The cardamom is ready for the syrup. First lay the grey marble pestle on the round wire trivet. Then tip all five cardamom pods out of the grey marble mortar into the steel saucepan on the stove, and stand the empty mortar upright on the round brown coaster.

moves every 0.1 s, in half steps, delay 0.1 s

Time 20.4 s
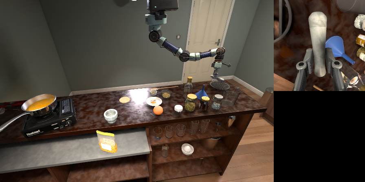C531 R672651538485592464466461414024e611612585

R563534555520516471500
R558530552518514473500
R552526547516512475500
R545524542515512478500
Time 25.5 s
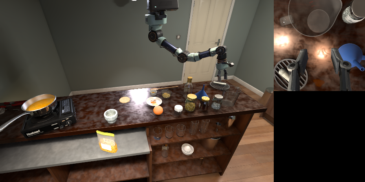C531 R669638505516595473404509474048e603607565

R495496491
hold
hold
hold
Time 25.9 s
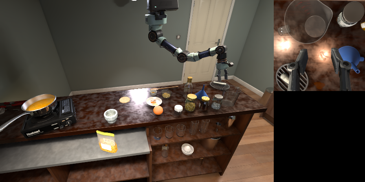C531 R667636501516595471403510478048e602606563

B500497500
B501492500
B501485500
B501479500
B501473500
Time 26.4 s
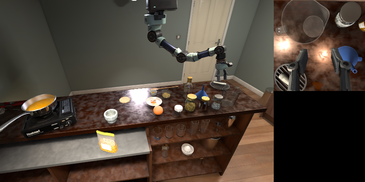C531 R665636501516595471403510478048e599606563

B502468500
B502462500
B503457500
B503452500
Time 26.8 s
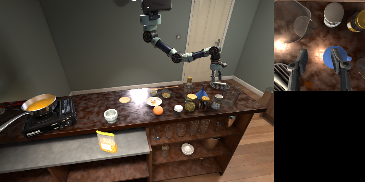C531 R652636498516595471403510478048e586606560

B503448500
B503444500
B503440500
B504436500
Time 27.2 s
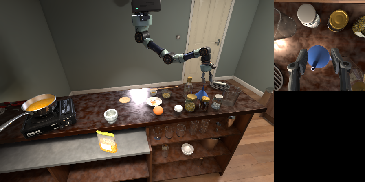C531 R631636494516595471403510478048e565606556

B504432501
B504429501
B504428500
B504426500
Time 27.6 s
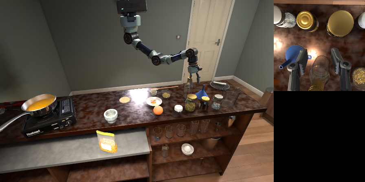C531 R603636489516595471403510478048e538606551

B505424500
B505423500
B504424500
B504424500
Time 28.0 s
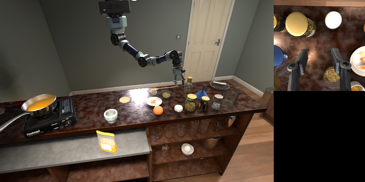C531 R572636483516595471403510478048e507606546

B504422500
B505423500
B504425500
B504428500
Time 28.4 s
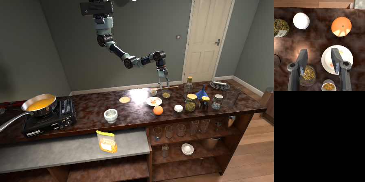C531 R541636478516595471403510478048e475606540

B504431500
B504434501
B504438501
B503441500
